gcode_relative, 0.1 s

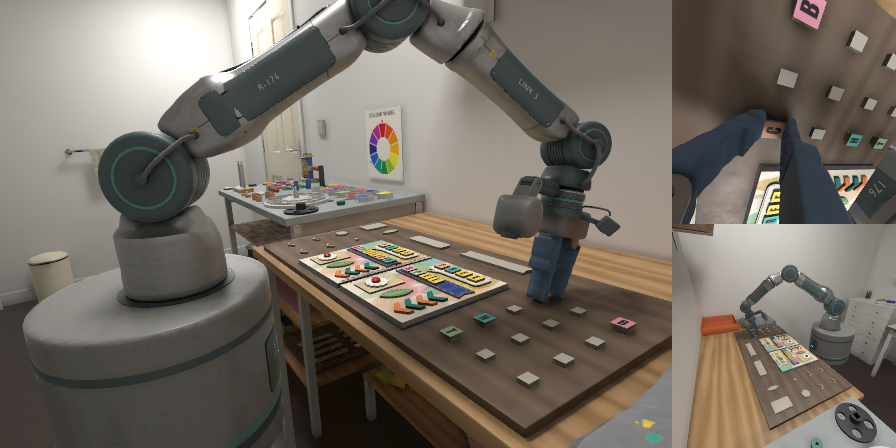R 619 -79 33, -27 -8 -96, -91 -29 29, 24. Camera 186 -606 319, 17 96 -23, 98 -19 -7

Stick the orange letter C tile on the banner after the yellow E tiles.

G91 G1 X0.8 Y0.4 Z0.3 A0.0 B0.0 C0.0 S20.3
